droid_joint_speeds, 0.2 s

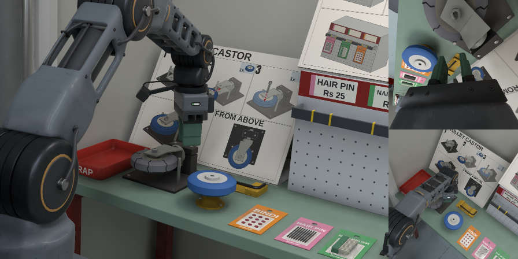R joints -10 43 72 -2 64 55, 616 94 931, 2 -3 -100, 69 72 0, 28. Torso joints 460. Camera -504 -614 1342, 81 51 -28, 54 -84 6

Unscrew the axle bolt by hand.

[-0.11, -0.09, 0.13, 0.04, -0.01, 1.90, 0.70, 0.000]
